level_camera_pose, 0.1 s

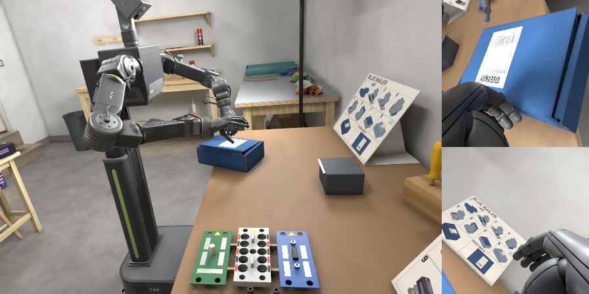R 33 350 988, 71 70 8, 70 -71 8, 70, tips 12 -2 105, 18 81 105, 3 80 105, -10 81 102, -24 81 89. L -15 417 1205, -7 98 16, -37 -17 91, 41, tips 13 -13 104, 18 -65 105, 3 -66 105, -11 -66 103, -23 -68 92. Base. Camera 1360, -4 38 93, 100 10 0
R508588497571570508570429508070t500500500i500500500m500500500r500500500l500500500 L496604551493598516463483591041t500500500i500500500m500500500r500500500l500500500 B500500500

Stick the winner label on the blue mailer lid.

Rt500499500 L496597553493598516463483591041
